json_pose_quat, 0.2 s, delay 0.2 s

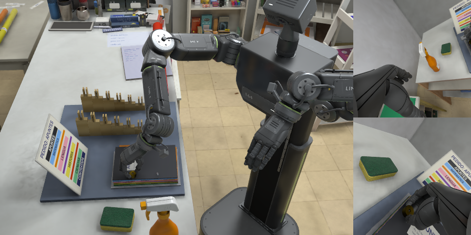R 620 -117 62, 0 0 -100, 91 -41 0, 11, tips 7 28 104, 20 52 105, 4 51 105, -8 34 49, -18 34 44. L 444 223 306, 0 0 -100, -100 0 0, 81, tips 13 10 103, 18 -89 104, 3 -90 105, -11 -90 102, -24 -88 86. Base. Camera 1039 564 990, -50 -56 -66, -75 66 1
{"right": {"position": [0.620, -0.117, 0.062], "rotation": [0.000, -0.841, -0.542, 0.001], "gripper": 0.011, "thumb": [0.007, 0.028, 0.104], "index": [0.020, 0.052, 0.105], "middle": [0.004, 0.051, 0.105], "ring": [-0.008, 0.034, 0.049], "little": [-0.018, 0.034, 0.044]}, "left": {"position": [0.444, 0.223, 0.306], "rotation": [0.001, 0.708, -0.707, 0.000], "gripper": 0.081, "thumb": [0.013, 0.010, 0.103], "index": [0.018, -0.089, 0.104], "middle": [0.003, -0.090, 0.105], "ring": [-0.011, -0.090, 0.102], "little": [-0.024, -0.088, 0.086]}, "base": [0.000, 0.000, 0.000]}

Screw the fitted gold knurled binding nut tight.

{"right": {"position": [0.619, -0.118, 0.062], "rotation": [-0.002, -0.854, -0.521, 0.001], "gripper": 0.000, "thumb": [0.019, 0.056, 0.091], "index": [0.017, 0.036, 0.099], "middle": [0.005, 0.038, 0.098], "ring": [-0.008, 0.035, 0.047], "little": [-0.018, 0.035, 0.043]}, "left": {"position": [0.443, 0.222, 0.306]}}
